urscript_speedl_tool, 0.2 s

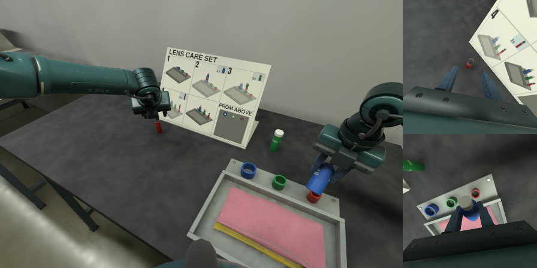R 304 377 286, -4 100 8, 78 8 -62, 34. L -162 377 541, -12 82 56, 98 0 21, 54. Base. Head 0 41. Camera 498, 0 66 75, 100 0 0

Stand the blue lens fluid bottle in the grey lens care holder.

speedl(in_tool([-0.023, -0.146, -0.022, 0.01, 0.67, -0.16]), a=5) # right
rq_move(255) # right
speedl(in_tool([0.000, 0.000, 0.000, 0.00, 0.00, 0.00]), a=5) # left
rq_move(129) # left
set_base([0.000, 0.000, 0.00])
set_head([0.00, 0.00])
